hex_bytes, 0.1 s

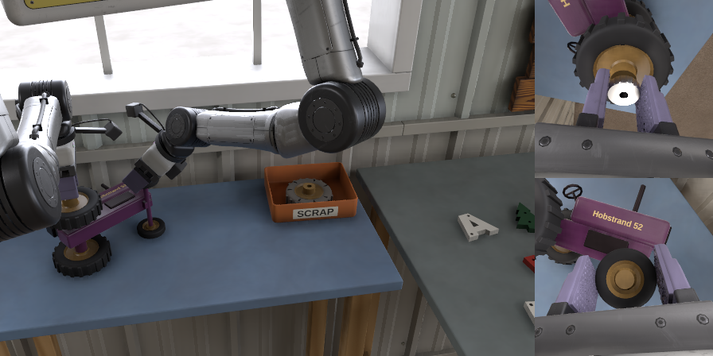R -254 604 936, -67 72 19, 28 0 96, 59. L -369 572 842, 0 100 0, 28 0 -96, 31. Base. Camera 749, 0 55 84, 100 0 0

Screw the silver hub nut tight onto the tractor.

8008008008008008007A3800800800800801A72FC4800800800
